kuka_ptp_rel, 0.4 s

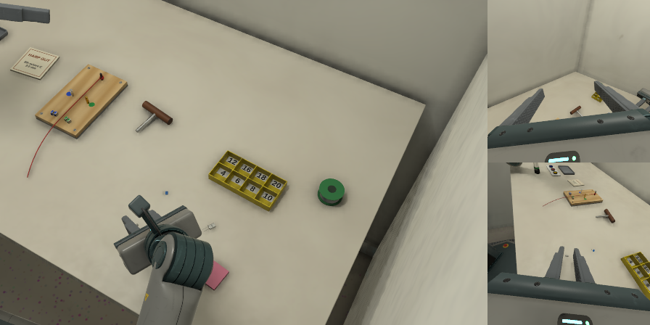R joints 40 25 -42 102 -97 80 -46, 550 12 858, -10 74 -66, 99 15 1, 24. L joints -5 39 34 138 -115 63 14, 539 408 1069, 92 -32 -23, -25 -93 28, 128. Torso joints 690. Camera 503 -480 1702, 28 51 -82, 90 -44 3

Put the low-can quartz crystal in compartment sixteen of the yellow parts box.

R: PTP_REL {A1 0.15, A2 -0.19, A3 -0.43, A4 -0.15, A5 -0.40, A6 0.08, A7 0.35}
L: PTP_REL {A1 -0.04, A2 -0.02, A3 0.02, A4 -0.09, A5 0.06, A6 -0.06, A7 -0.12}
